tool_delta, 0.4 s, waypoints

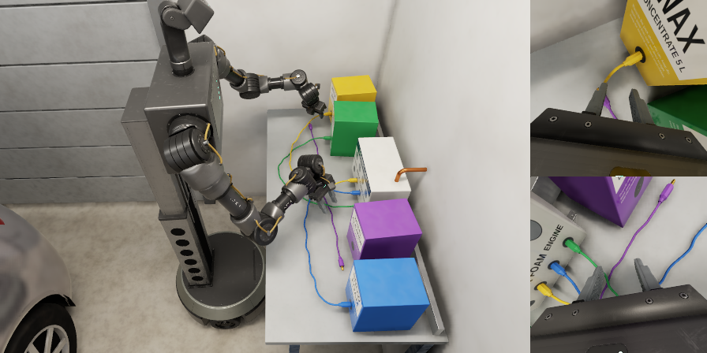R 205 1131 840, 38 89 -25, -66 7 -75, 54. L 217 1147 1430, 29 89 36, 79 -1 -62, 40. Base. Camera 1234, -3 75 66, 100 4 0

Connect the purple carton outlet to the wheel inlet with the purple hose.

R561593550475500556500 L465500490527499450500 B500500500
